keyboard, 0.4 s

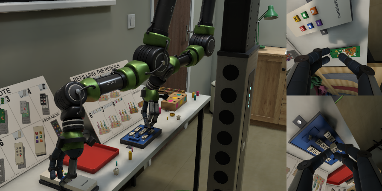R 25 530 1251, -9 94 -34, 50 -25 -83, 5, tips 0 -12 146, 12 15 147, -12 6 146. L -234 512 795, -33 94 -6, 62 17 -76, 18, tips 0 18 146, 12 -17 147, -12 -17 147. Base. Camera 604, 0 31 95, 100 -1 0

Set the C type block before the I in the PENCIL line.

R> d1 f12 s5 q3 j1 x5 L> r1 x1
